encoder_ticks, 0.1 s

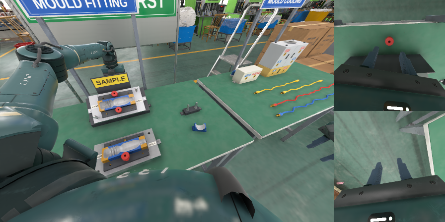R joints 86 63 -91 84 -91 84 79, 494 -410 96, 0 1 -100, 86 52 1, 39. L joints 99 53 -117 43 -72 80 16, 534 551 112, 0 -1 -100, 49 -87 1, 54. Torso joints 418. Base. Head 24 46. Camera 103 33 497, 64 28 -72, 40 -91 0
3026,2769,1008,3001,1014,3009,2948,39,3170,2657,719,2540,1234,2963,2235,54,418,0,0,2048,2320,2568

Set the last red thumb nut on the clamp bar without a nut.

3025,2764,1010,2971,1010,3009,2930,39,3123,2643,727,2512,1244,2928,2223,54,418,0,0,2048,2320,2568
